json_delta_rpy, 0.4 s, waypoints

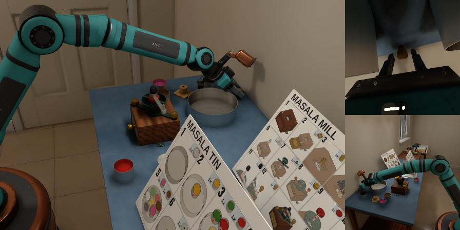R 1089 -100 30, 72 -21 -67, 28 96 0, 46. Camera 364 -1056 747, 34 74 -58, 91 -41 1

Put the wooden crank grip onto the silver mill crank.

{"arm": {"position": {"x": -1.2, "y": 0.2, "z": 5.5}, "grip": 0.00}}
